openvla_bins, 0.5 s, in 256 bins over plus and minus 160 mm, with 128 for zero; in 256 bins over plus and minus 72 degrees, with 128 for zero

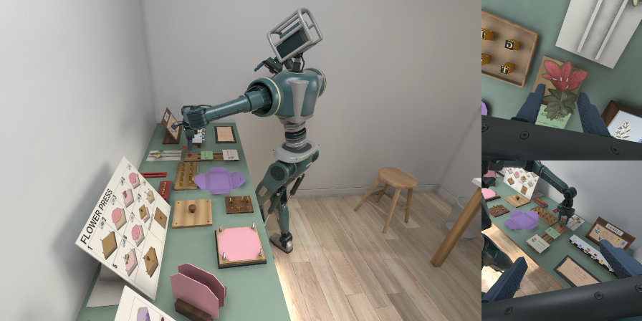R 140 -531 1555, -70 66 -26, -72 -65 27, 110. L -294 -83 1450, -6 86 50, -26 -50 83, 49. Base. Camera 754, 5 -86 -51

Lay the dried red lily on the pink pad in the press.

128 128 128 128 128 128 255 148 127 125 126 158 145 112 128 128 128
